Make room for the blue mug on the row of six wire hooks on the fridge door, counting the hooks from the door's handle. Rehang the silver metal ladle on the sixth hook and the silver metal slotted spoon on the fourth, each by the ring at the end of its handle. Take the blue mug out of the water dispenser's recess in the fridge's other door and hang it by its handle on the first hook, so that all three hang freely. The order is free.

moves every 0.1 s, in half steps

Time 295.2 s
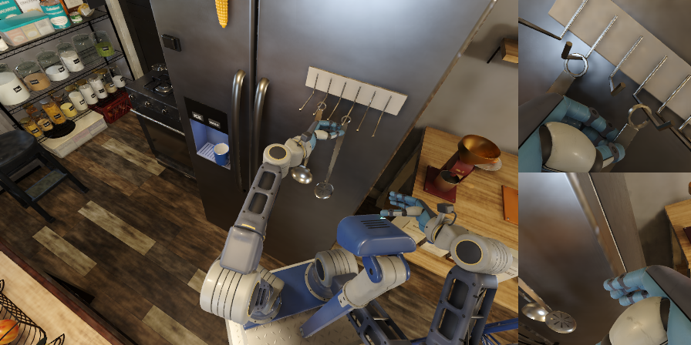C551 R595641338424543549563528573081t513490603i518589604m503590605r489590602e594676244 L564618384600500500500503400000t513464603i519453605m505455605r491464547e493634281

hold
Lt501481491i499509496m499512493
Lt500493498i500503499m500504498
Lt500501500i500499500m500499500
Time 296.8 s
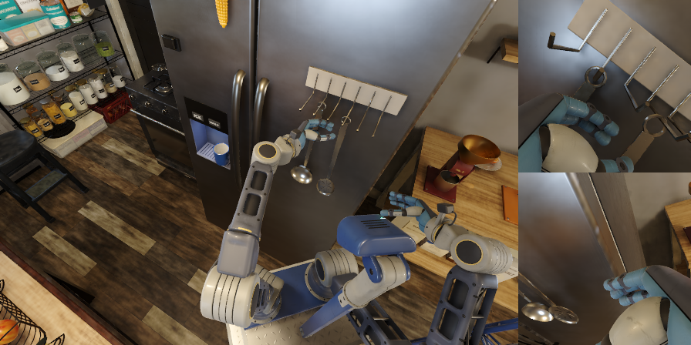C551 R595641338424543549563528573081t513490603i518589604m503590605r489590602e594676244 L555618384600503500500501400023t513478604i520443605m505442605r491466555e493634280

L418500524e491500514
L419500553
L445500571
L476500574
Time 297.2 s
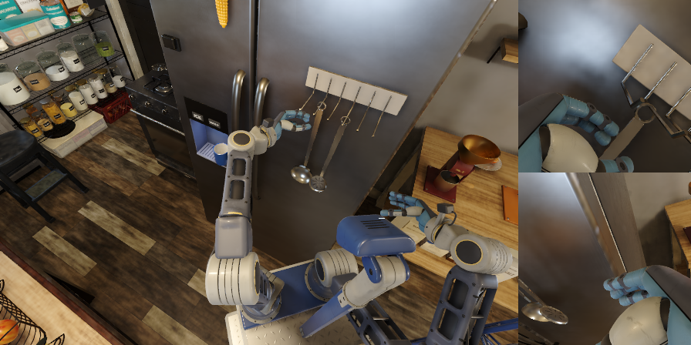C551 R595641338424543549563528573081t513490603i518589604m503590605r489590602e594676244 L541619396600503500500501400023t513478604i520443605m505442605r491466555e494633287

L505500556
L518498533
L514498513
hold
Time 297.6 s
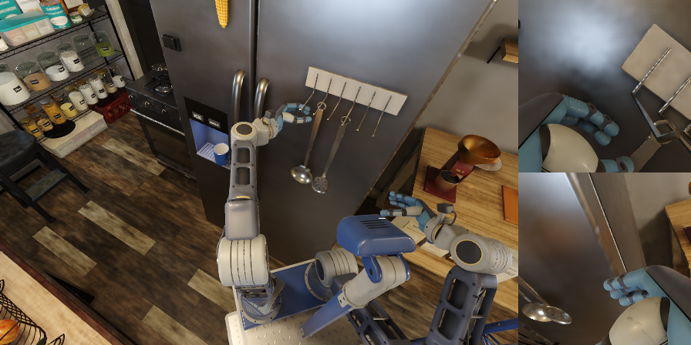C551 R595641338424543549563528573081t513490603i518589604m503590605r489590602e594676244 L543619402600503500500501400023t513478604i520443605m505442605r491466555e499630296

hold
hold
hold
hold
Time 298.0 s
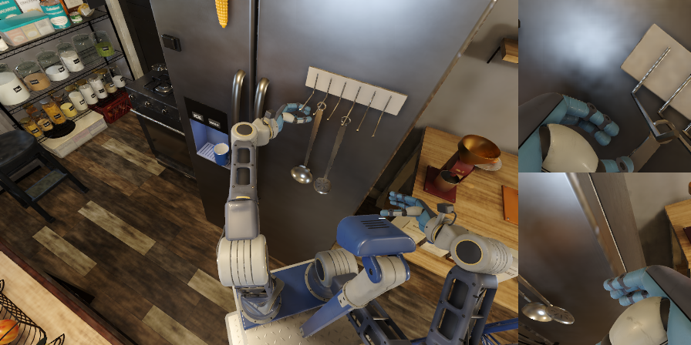C551 R595641338424543549563528573081t513490603i518589604m503590605r489590602e594676244 L543619402600503500500501400023t513478604i520443605m505442605r491466555e499630296

L500498500
hold
hold
hold
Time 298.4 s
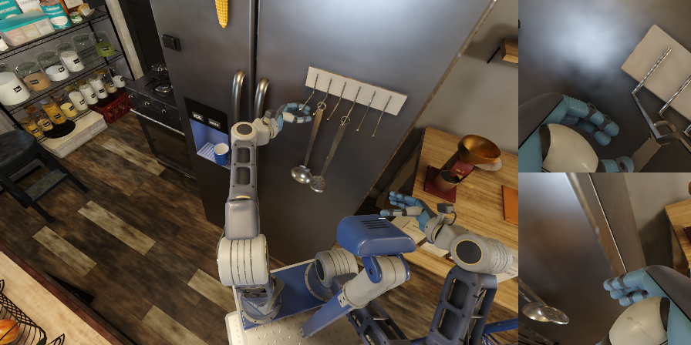C551 R595641338424543549563528573081t513490603i518589604m503590605r489590602e594676244 L543619402600503500500501400023t513478604i520443605m505442605r491466555e499630296

hold
L516498491
L531498486
L533498485
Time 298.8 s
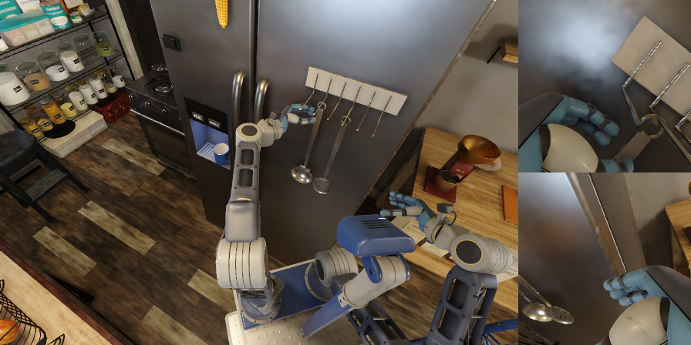C551 R595641338424543549563528573081t513490603i518589604m503590605r489590602e594676244 L547618401600503501501501400023t513478604i520443605m505442605r491466555e498631294

L526498488
L514500492
hold
hold
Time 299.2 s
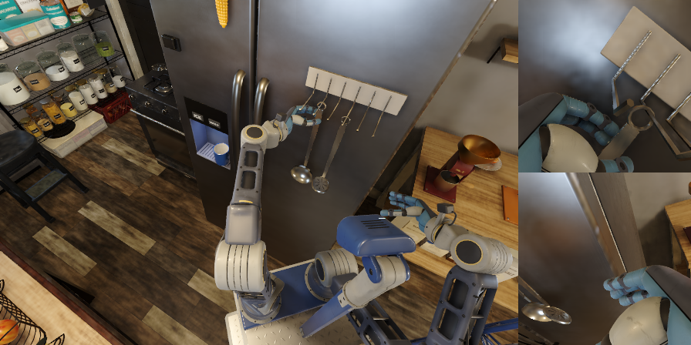C551 R595641338424543549563528573081t513490603i518589604m503590605r489590602e594676244 L550619400600503500500501400023t513478604i520443605m505442605r491466555e497631293

hold
Lt500499500i500503500m500502500
Lt500496500i500505500m500505500
L502498499i500506500m500505500
Lt500496500i500506500m500505500
Lt500497500i500506500m500505500
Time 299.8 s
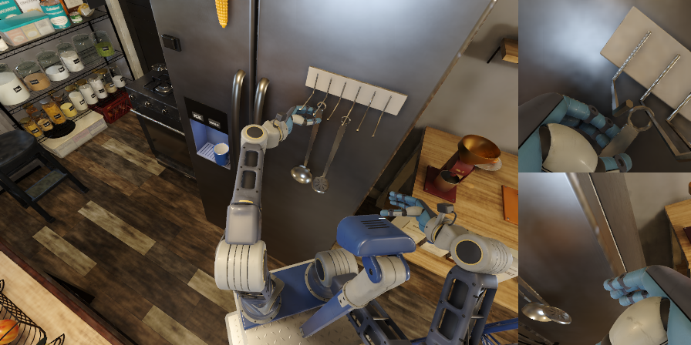C551 R595641338424543549563528573081t513490603i518589604m503590605r489590602e594676244 L550618400600503500500501400014t513475604i520449606m505447605r491466555e498631293

Lt500497500i500506500m500505500
Lt500497501i500501500m500505500
Lt500496500m500505500
Lt500496500m500505500
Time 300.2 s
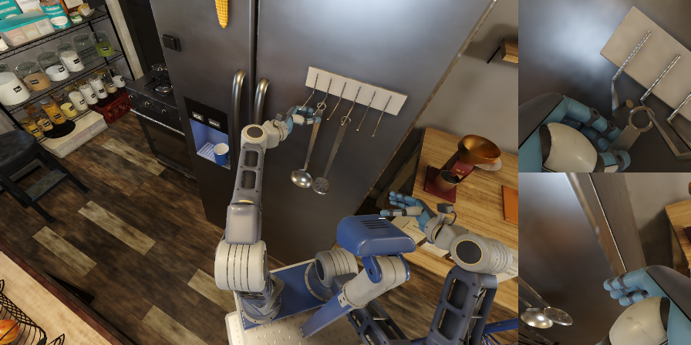C551 R595641338424543549563528573081t513490603i518589604m503590605r489590602e594676244 L550618400600503500500501400006t513471605i520452606m505453606r491466555e498631293

Lt500494500m500505500
Lm500501499
Lt500498499i500503499m500502498
Lt501487494i499508497m499508495r500500499
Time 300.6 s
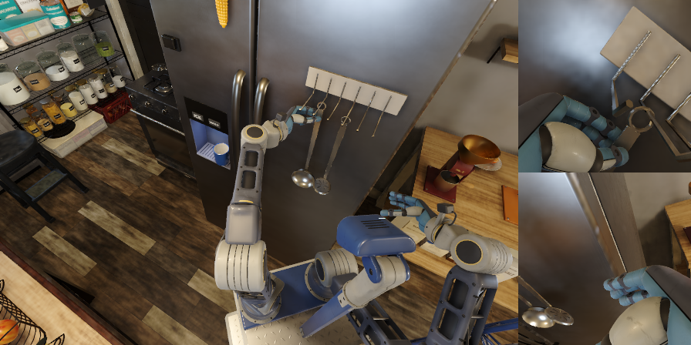C551 R595641338424543549563528573081t513490603i518589604m503590605r489590602e594676244 L550618400600503500500501400003t513468605i520451606m506454606r491466555e498631293

L497492495499500503500t502478488i498513494m498514492r500500497
L493484490501500506500t503473485i497514494m498517491
L482482476503500505500
L475490459502500504500i497511495m497514492r500500498
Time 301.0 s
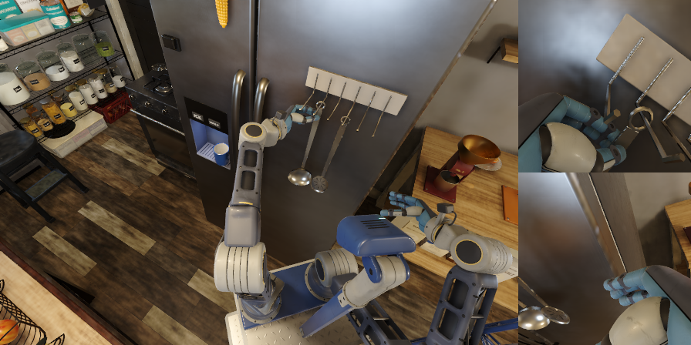C551 R595641338424543549563528573081t513490603i518589604m503590605r489590602e594676244 L548616397600506500500501400000t513466603i519456604m506457605r491466552e497631291

L470494448502500504500t504474486r500500498
L468496445m498515491r500500498
L470492448r500500498
L478488455499502498500
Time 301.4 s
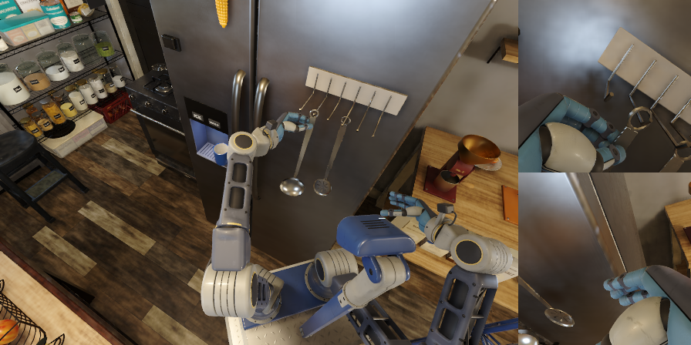C551 R595641338424543549563528573081t513490603i518589604m503590605r489590602e594676244 L541615386600508501501502400000t513466603i519456604m505457605r491466550e492634281

L490488453r500499498
L504492441498500496500
L535496434497500495500
L567498434
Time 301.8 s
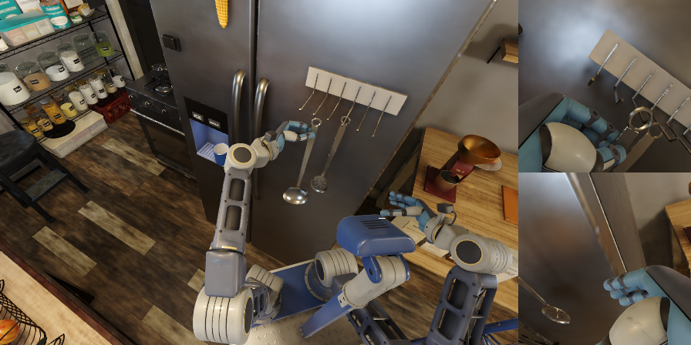C551 R595641338424543549563528573081t513490603i518589604m503590605r489590602e594676244 L543614374600505500500501400000t513466603i519456604m506457605r491465548e490638271

L586500440499500498500r500499499
L593500445
L590500452
L583500460
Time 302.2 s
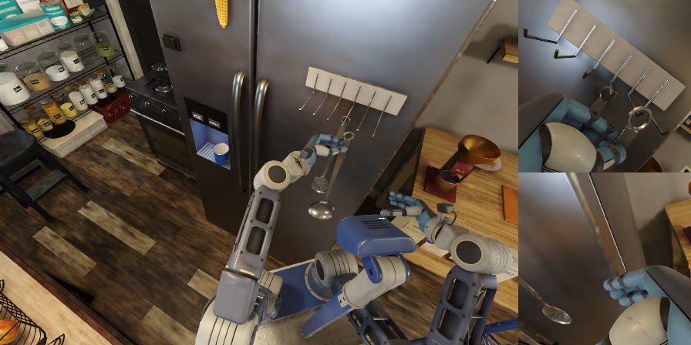C551 R595641338424543549563528573081t513490603i518589604m503590605r489590602e594676244 L563614363600504500500501400000t513466603i519456604m506457605r491465547e492641263

L565500476
L546500496
L525498505
hold
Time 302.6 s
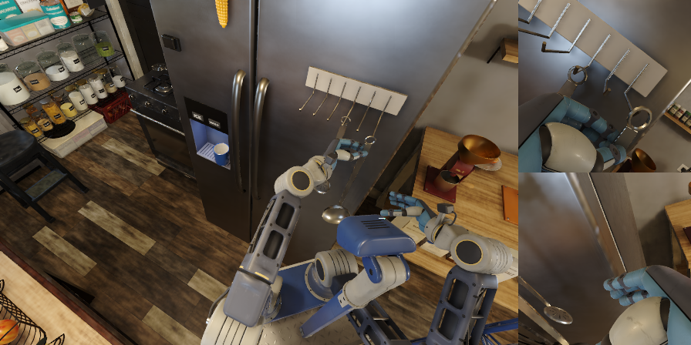C551 R595641338424543549563528573081t513490603i518589604m503590605r489590602e594676244 L573614361600504500500500400000t513466603i519456604m506457605r491465547e495640264

L502498499
hold
hold
L506498506503500496500
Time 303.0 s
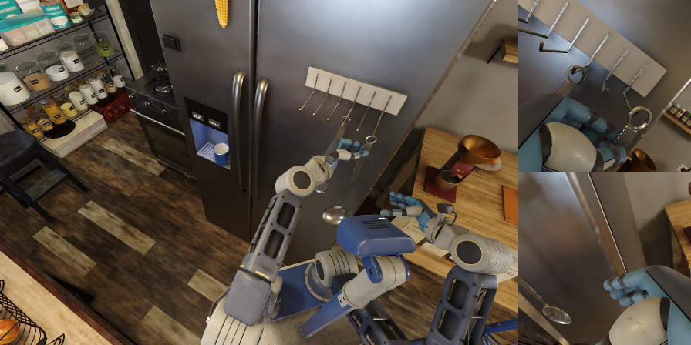C551 R595641338424543549563528573081t513490603i518589604m503590605r489590602e594676244 L573614361600504500500500400000t513466603i519456604m506457605r491465547e495640264

L512500514505500493500
L517502518505500493500e476492531
L515506519503500494500
L513510520503500496500
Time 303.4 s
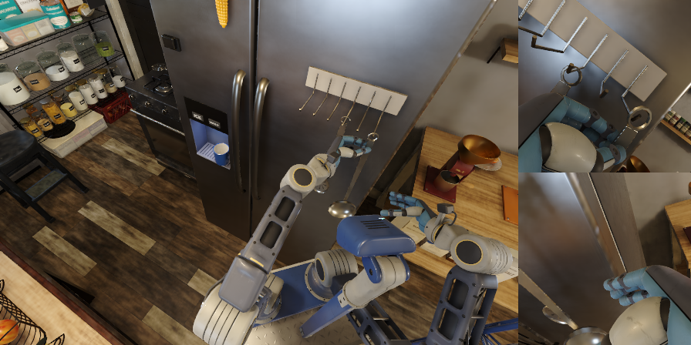C551 R595641338424543549563528573081t513490603i518589604m503590605r489590602e594676244 L576614364600500500500504400000t513466603i519456604m506457605r491465547e490638270

L511512517
L509514513
L507514508
L502508504
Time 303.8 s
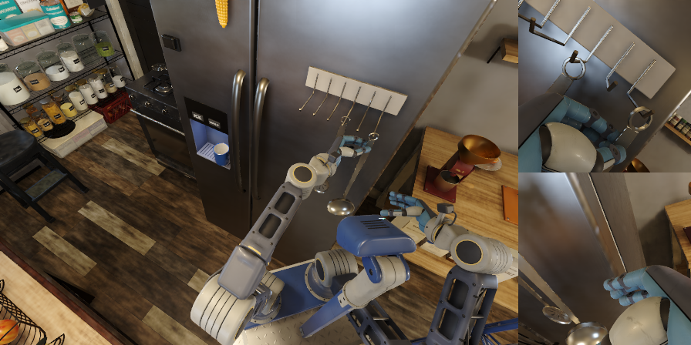C551 R595641338424543549563528573081t513490603i518589604m503590605r489590602e594676244 L578618368600499500500505400000t513466603i519456604m506457605r491465547e489637274

L500502500
hold
hold
Lt502480491i499508497m499511494
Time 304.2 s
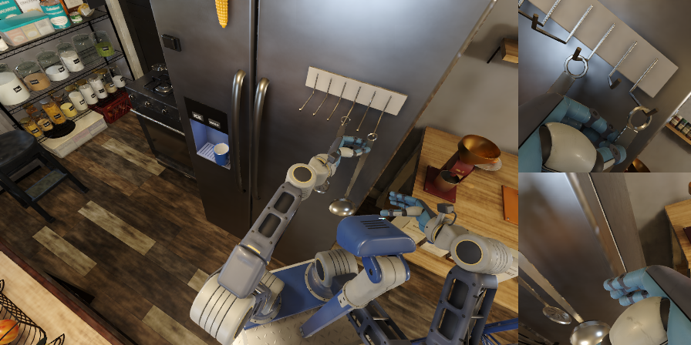C551 R595641338424543549563528573081t513490603i518589604m503590605r489590602e594676244 L578618368600499500500505400000t513466603i519456604m506457605r491465547e489637274

Lt501493497i500503499m499504498
Lt500501500i500499500m500499500
Lt500503500i500497500m503497500
Lt500504500i500495500m502495500
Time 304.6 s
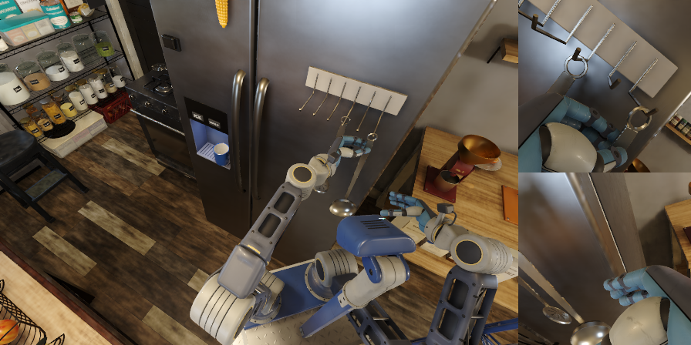C551 R595641338424543549563528573081t513490603i518589604m503590605r489590602e594676244 L578618368600498500500505400001t513468604i519454605m505455605r491465547e489637274

Lt500511500i501488500m501487500r500501503
Li500490501m500487500r500501504
Lt500507501i500494501m500491500r500501505
Lm500497500r500501505
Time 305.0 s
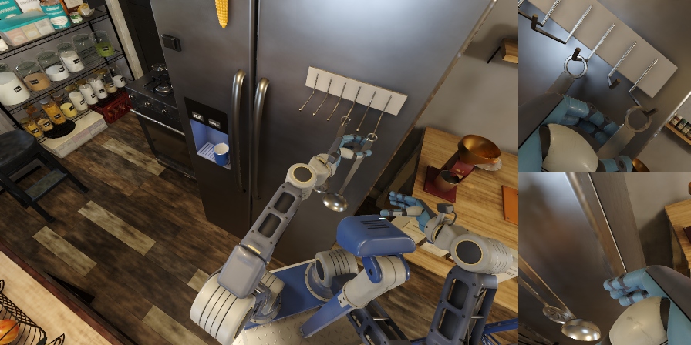C551 R595641338424543549563528573081t513490603i518589604m503590605r489590602e594676244 L578618368600498500500505400022t513478604i520443605m506443605r491466551e489637274

hold
L497500499r500500503
L488498499497498504500i500499500
L475498500493498508500
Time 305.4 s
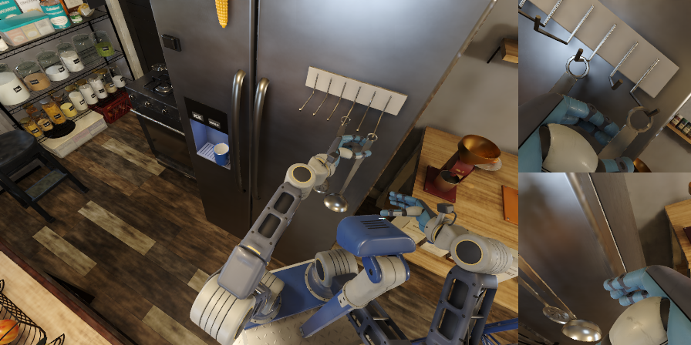C551 R595641338424543549563528573081t513490603i518589604m503590605r489590602e594676244 L577618368600500501501504400023t513479605i520443606m506442605r491466555e490637273

L456502490493500508500
L441512484495500507500
L435536497495496512500
L433560518494494519500
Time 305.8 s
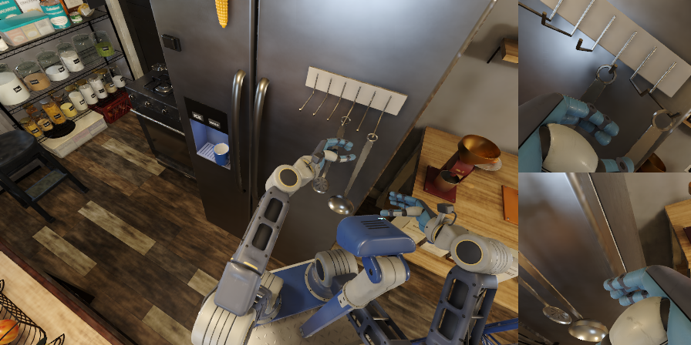C551 R595641338424543549563528573081t513490603i518589604m503590605r489590602e594676244 L566622367600507502502499400024t513479605i520443606m506442605r491466555e490640266

L431572533494494522500
L431574537492494523500
L431574537493492524500
L431572537493492524500
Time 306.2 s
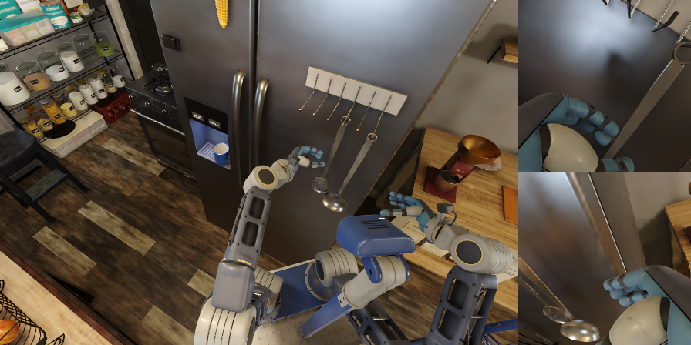C551 R595641338424543549563528573081t513490603i518589604m503590605r489590602e594676244 L550639374597523506508494400024t513479605i520443606m506442605r491466556e491640266

L431570537494492522500
L430570538494494522500
L430570538494494522500
L428568539494492522500
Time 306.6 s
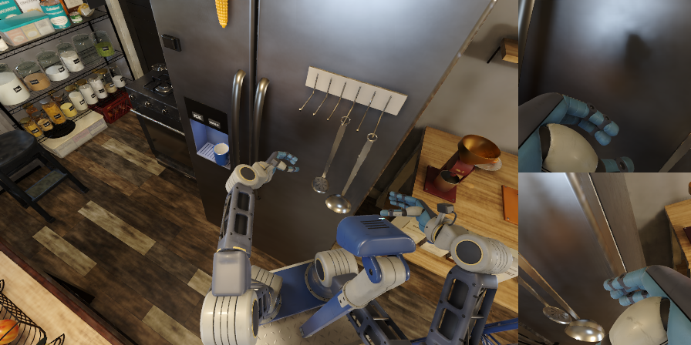C551 R595641338424543549563528573081t513490603i518589604m503590605r489590602e594676244 L534655383592539509514491401024t513479605i520443606m506442605r491466556e493637271

L427566537494492522500
L424566536494494522500
L422564537495494521500
L423562539495494521500
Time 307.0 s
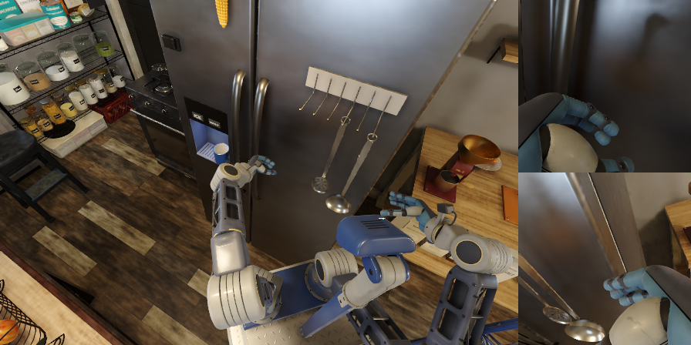C551 R595641338424543549563528573081t513490603i518589604m503590605r489590602e594676244 L517670391584553512520489403024t513479605i520443606m506442605r491466556e496634280

L423560539495494521500
L421558538497494520500
L417554540498494517500
L416554543498494517500
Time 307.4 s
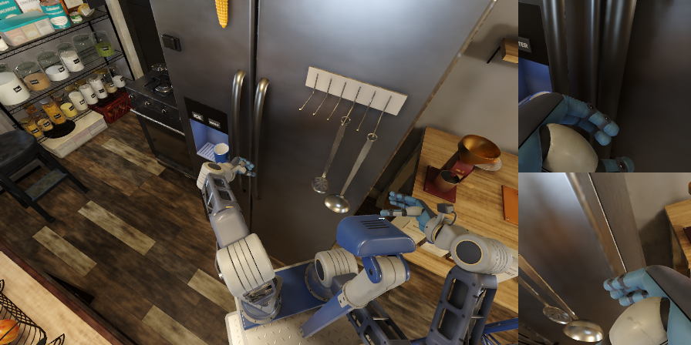C551 R595641338424543549563528573081t513490603i518589604m503590605r489590602e594676244 L499683400575565513526490404024t513479605i520443606m506442605r491466556e500630296

L416550543497494515500
L415548544499496514500
L415544548500496513500
L417542552501496511500
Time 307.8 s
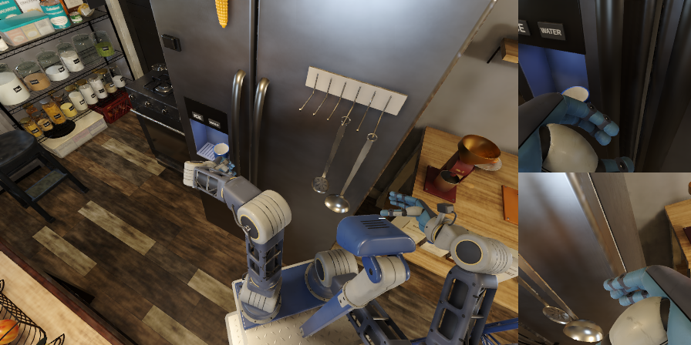C551 R595641338424543549563528573081t513490603i518589604m503590605r489590602e594676244 L480694410567573515530492405024t513479605i520443606m506442605r491466556e510632326

L416540555504496507500
L419540560505496504500
L426542565504496503500e467558607
L432544571505496502500e461562596
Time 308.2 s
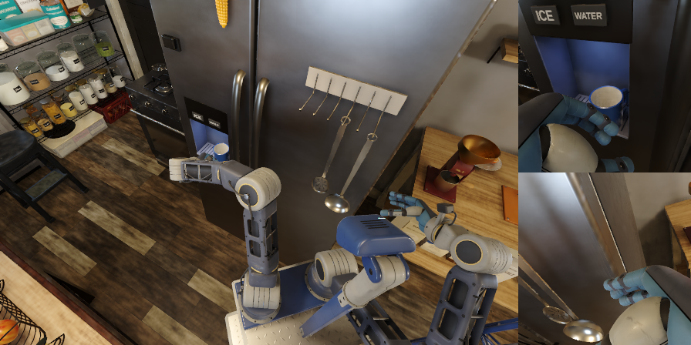C551 R595641338424543549563528573081t513490603i518589604m503590605r489590602e594676244 L463703423564575518532495406024t513479605i520443606m506442605r491466556e506643352

L439546576505496502500e455564581
L444546578505496502500e453566569
L456546574504498500500e457564560
L465542566504498500500e462558548
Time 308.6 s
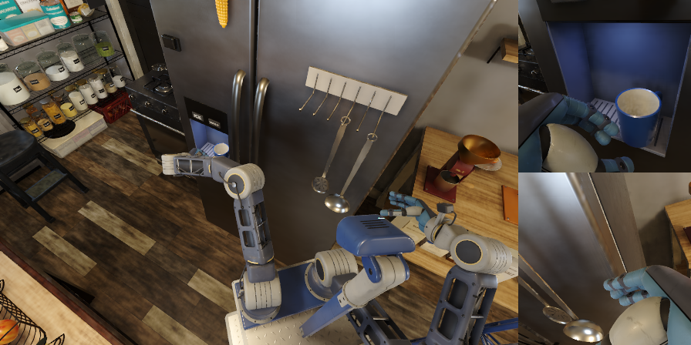C551 R595641338424543549563528573081t513490603i518589604m503590605r489590602e594676244 L451713438563575521534498406024t513479605i520443606m506442605r491466556e495657368

L476532549504498500500e472544533
L486522533
L492510515
hold
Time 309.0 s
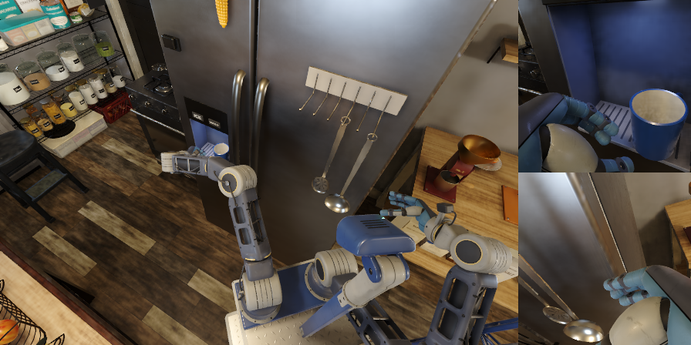C551 R595641338424543549563528573081t513490603i518589604m503590605r489590602e594676244 L446720448563574522534499406024t513479605i520443606m506442605r491466556e491665373

L502496499
hold
hold
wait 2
L501496497
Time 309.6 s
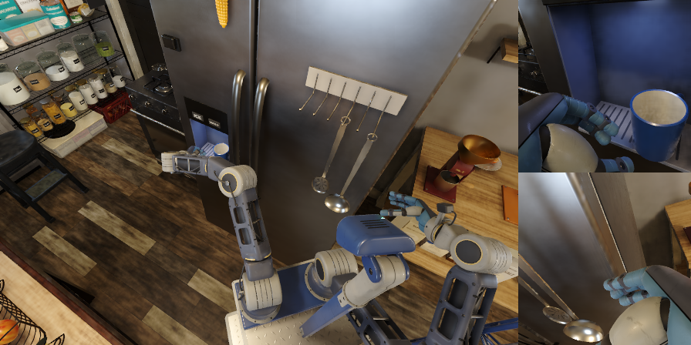C551 R595641338424543549563528573081t513490603i518589604m503590605r489590602e594676244 L446720448563574523535500406024t513479605i520443606m506442605r491466556e491665373

hold
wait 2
Lt500501500i501497500
Lt500513502i501484500m500491501r500500505
Lt497533498i500466495m499473499r499493525
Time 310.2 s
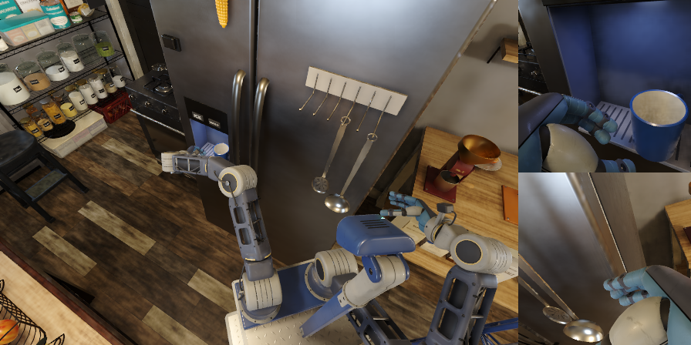C551 R595641338424543549563528573081t513490603i518589604m503590605r489590602e594676244 L446719448563574523535500406036t512485606i520434606m506438606r491466558e491665373

Lt499542491i498459489m498458492r498460541
Lt500538485i497465486m498457486r497436531
Lt500525486r499435510
Lt501512491i499489493m499487492
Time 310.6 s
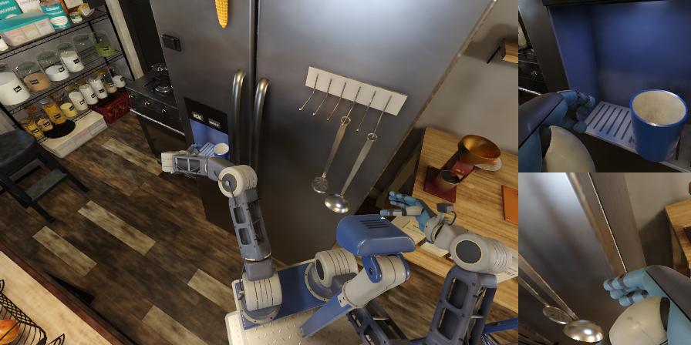C551 R595641338424543549563528573081t513490603i518589604m503590605r489590602e594676244 L446719448563574523535500406081t511528593i518394593m504392594r489403595e491665373

Lt501505495i500495496m500495496r501483494
Lt501502497m500498498r500490495
L507496508t501495505i500512509m500512509r500507507
L517496523t500489508i500511509m500512509
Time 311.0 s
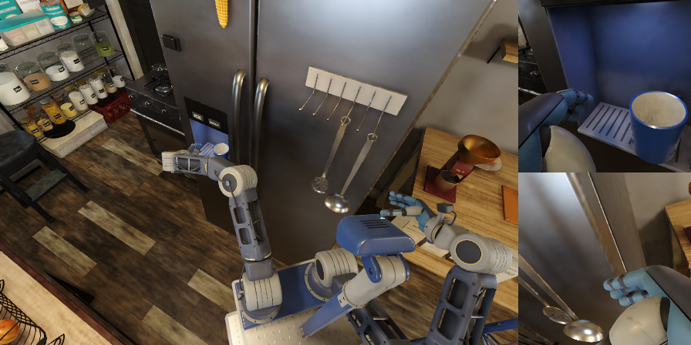C551 R595641338424543549563528573081t513490603i518589604m503590605r489590602e594676244 L447719450563574523535500406081t513528592i518395594m504395596r489395593e491665373

L529496541t500489508i500512508m500512508
L540494558501498502500t500491505i500506503
L546500559t500499501m500501500
L545512550t500506496m500501501
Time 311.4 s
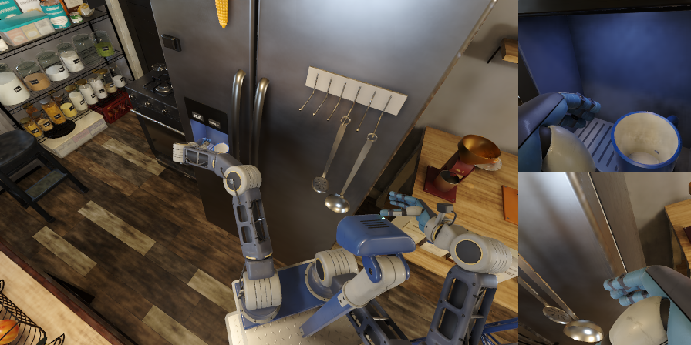C551 R595641338424543549563528573081t513490603i518589604m503590605r489590602e594676244 L455720461562575523535500406081t513519599i518404600m504403601r489403598e494667376

L541522534502500499500t500502499
L536528521t500499501e524514514
L531530511t500497502
L524526507t500497502
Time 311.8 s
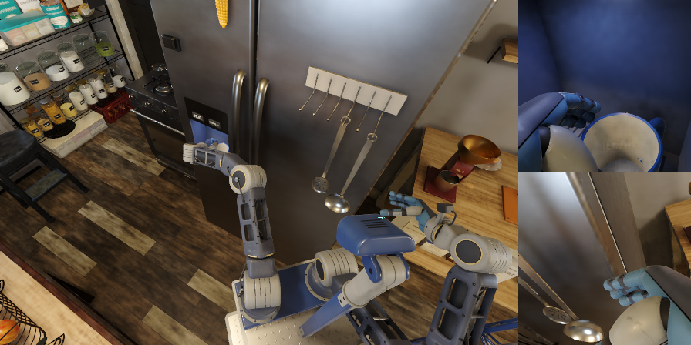C551 R595641338424543549563528573081t513490603i518589604m503590605r489590602e594676244 L463726466563574524535500406081t513520599i518404600m504404602r489403598e499670379

L516516505t500493502i500502501m500502500
L507506501t500484505i500508503m500505501
Lt500499500i500498499m499500500
L501498497t500504499i500497500m500498500
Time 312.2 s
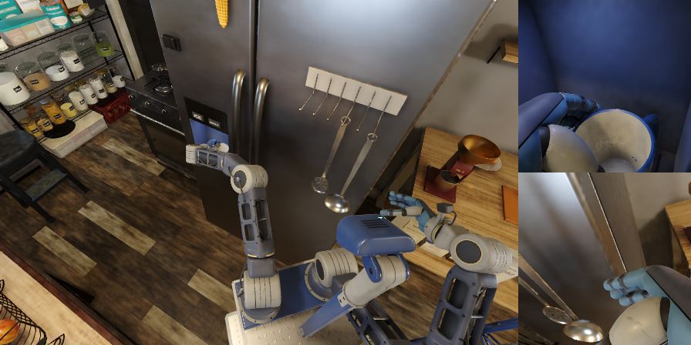C551 R595641338424543549563528573081t513490603i518589604m503590605r489590602e594676244 L464728467563574524535500406081t513510602i518408601m504407602r489403598e500671379

hold
Lt500499501i500503502m500504502r500506503
Lt500496502i500508504m500505503
Lt500494503i500508504m500505503r500506503
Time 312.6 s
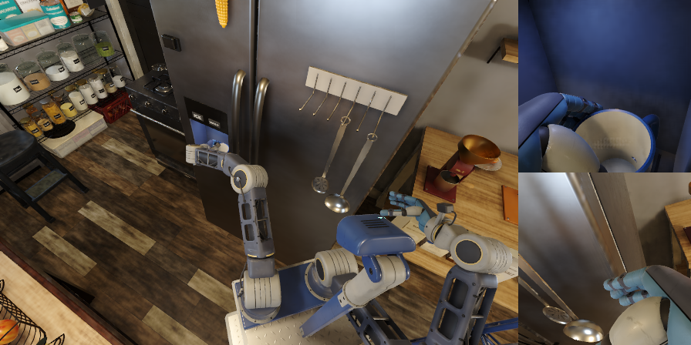C551 R595641338424543549563528573081t513490603i518589604m503590605r489590602e594676244 L464728467563574524535500406081t513514601i518407603m503408604r489408601e500671379

Li500506503m500505502r500505502
Lt500497502i500501500m500506501r500504501
Lt500496501r500504500
Lt500496501m500505500r500505500
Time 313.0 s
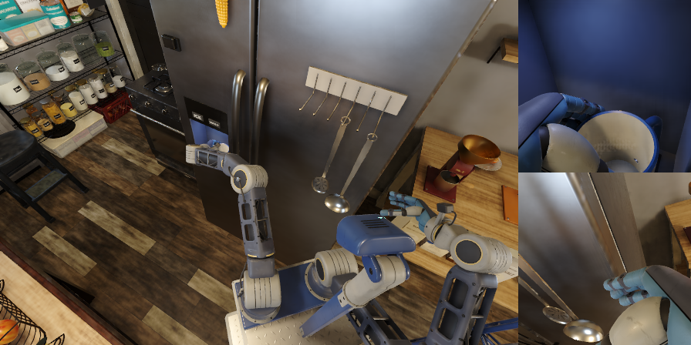C551 R595641338424543549563528573081t513490603i518589604m503590605r489590602e594676244 L464728467563574524535500406081t513511603i518409603m503414605r490413602e500671379

Lt500499500m500505500r500505500
Lt500498501m500499500r500503500
Lt500486504i499506502m500503500r500501500
Lt500473504i499513503m500506500
Lt501465503i499518504m500511501
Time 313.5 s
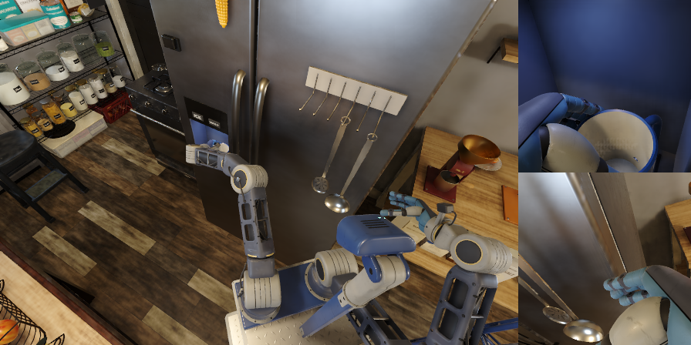C551 R595641338424543549563528573081t513490603i518589604m503590605r489590602e594676244 L464727467563574524535500406078t513504605i517411604m503414605r490416602e500671379

Lm500512500
Lt500471501i500519504m500515500r500502500
hold
Lt499472501
Lr500506501
L500492496
L497480490
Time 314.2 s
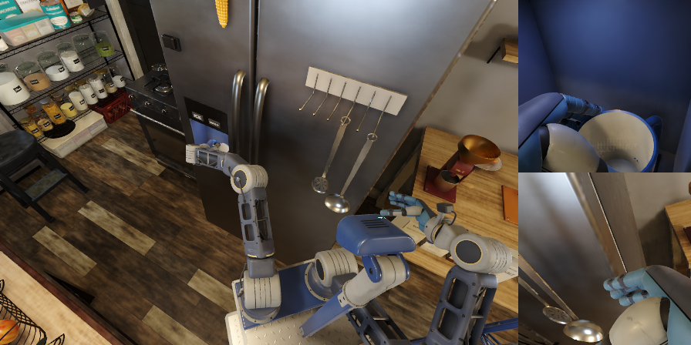C551 R595641338424543549563528573081t513490603i518589604m503590605r489590602e594676244 L464727467563574524535500406076t513503605i518412604m503415605r489418602e500671379

L488474474500502500500r500503500
L474478452
L464484438
L461486432t502470499i500518503m501515499r500505500
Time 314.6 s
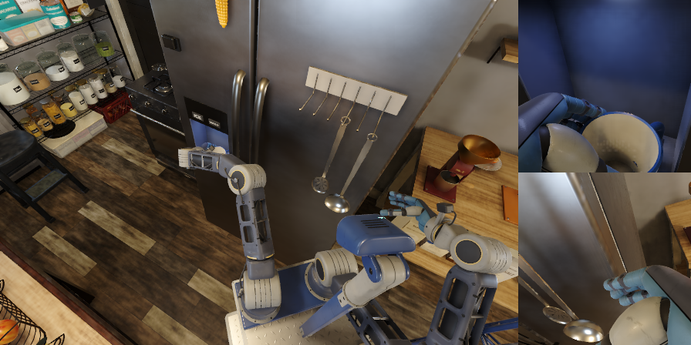C551 R595641338424543549563528573081t513490603i518589604m503590605r489590602e594676244 L458723456563574523535500406074t511502605i518414605m503416605r489420602e498666375

L461488432e490478481
L461488432r500503500
L471478429501502497500t503470499r500499500
L481458424502504492500
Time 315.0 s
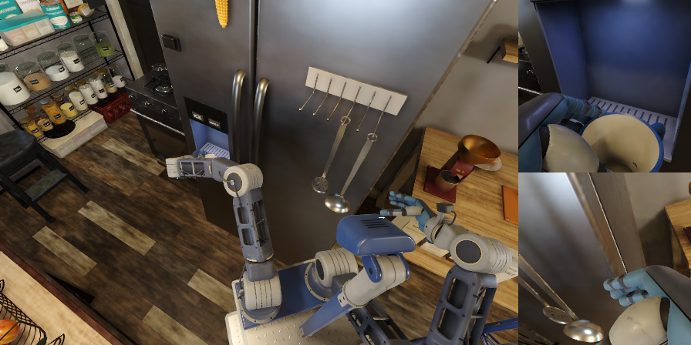C551 R595641338424543549563528573081t513490603i518589604m503590605r489590602e594676244 L451720441564573523534500406073t511502605i518415605m503417605r489420602e495660370

L497440422501506486500
L511426424504508482500i499516503m500513500r501502500
L521418425505510479500e502456449
L526416427506510477500e504460448
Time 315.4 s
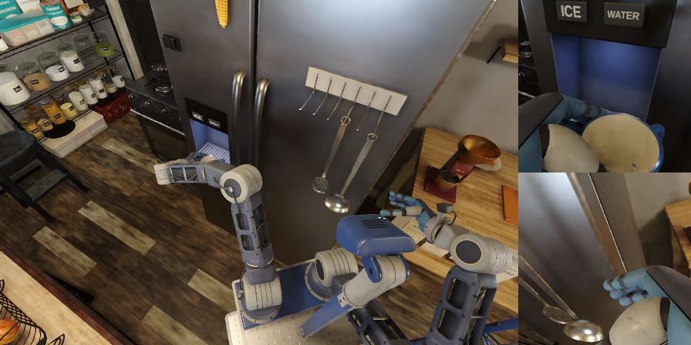C551 R595641338424543549563528573081t513490603i518589604m503590605r489590602e594676244 L454706427573565522529499404073t511502605i518414605m503417605r489420602e494650360

L531416431506510477500e505460445
L535416434507510476500t504470500i499517503r500500501e507460442
L538416436507510476500e509462441
L543416440507510476500r500502501e512464439
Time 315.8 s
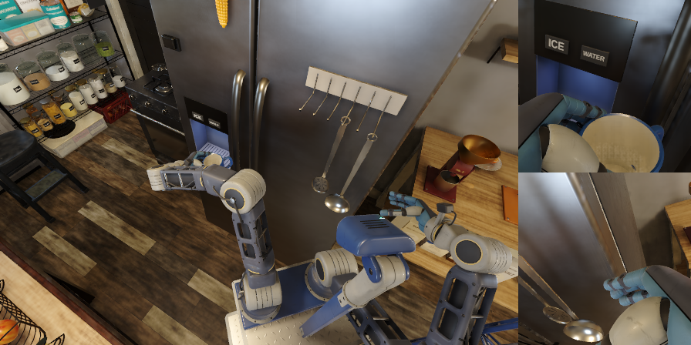C551 R595641338424543549563528573081t513490603i518589604m503590605r489590602e594676244 L463686411586548519521500402074t512502605i517415605m502418605r489420603e496641347

L550416446508510473500i499516503r500504500e516466437
L555416450510512472500
R501500497 L559418454510512472500
L563418461510510472500r500501500
